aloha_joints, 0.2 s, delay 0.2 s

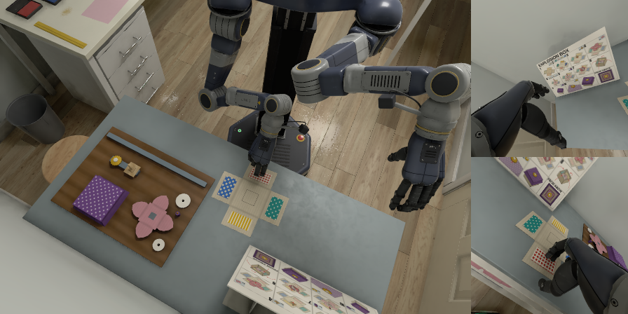R joints 20 20 -73 113 -17 -104 62, 399 -46 33, 2 -1 -100, 97 -25 2, 47, tips 15 16 124, 23 78 126, 6 78 126, -9 40 66, -21 39 59. L joints -33 101 54 82 -68 -102 -43, 557 234 380, 0 0 -100, -100 0 0, 96, tips 15 12 123, 21 -106 124, 4 -106 125, -13 -107 122, -28 -104 102. Torso joints 546. Base. Camera 854 -92 1020, -43 -5 -90, -14 99 1
[-0.573, 1.768, 0.949, 1.439, -1.185, -1.773, -0.752, 1.00, 0.015, 0.012, 0.123, 0.021, -0.106, 0.124, 0.004, -0.106, 0.125, -0.013, -0.107, 0.122, -0.028, -0.104, 0.102, 0.346, 0.346, -1.266, 1.976, -0.299, -1.811, 1.089, 0.49, 0.015, 0.016, 0.124, 0.023, 0.078, 0.126, 0.006, 0.078, 0.126, -0.009, 0.040, 0.066, -0.021, 0.039, 0.059, 0.546, 0.000, 0.000, 0.000]

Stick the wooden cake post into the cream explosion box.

[-0.573, 1.768, 0.949, 1.440, -1.185, -1.774, -0.753, 1.00, 0.015, 0.012, 0.123, 0.021, -0.106, 0.124, 0.004, -0.106, 0.125, -0.013, -0.107, 0.122, -0.028, -0.104, 0.102, 0.327, 0.362, -1.250, 1.986, -0.286, -1.833, 1.090, 0.51, 0.015, 0.012, 0.125, 0.023, 0.083, 0.126, 0.006, 0.073, 0.123, -0.009, 0.040, 0.066, -0.021, 0.039, 0.059, 0.546, 0.000, 0.000, 0.000]
